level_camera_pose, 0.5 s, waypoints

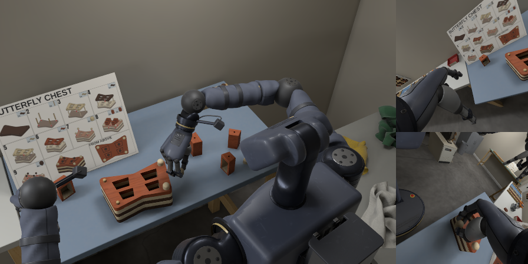R -46 1018 855, 3 100 0, -55 1 -84, 13, tips 15 32 124, 24 61 126, 6 60 125, -10 43 56, -22 42 51. L -376 895 613, 0 100 0, 66 1 -75, 96, tips 15 13 123, 24 -105 124, 6 -106 126, -10 -40 66, -21 -39 59. Base. Camera 1147, 1 71 71, 100 -1 0
R488755464503600500445501416013t500500500i500500500m500500500r500500500l500500500 L406724403500600500566501425096t500500500i500500500m500500500r500500500l500500500 B500500500

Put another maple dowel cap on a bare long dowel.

R450753445503600499424502435001t501511497i499494498m500495498l501499501 Li500500501r500500499
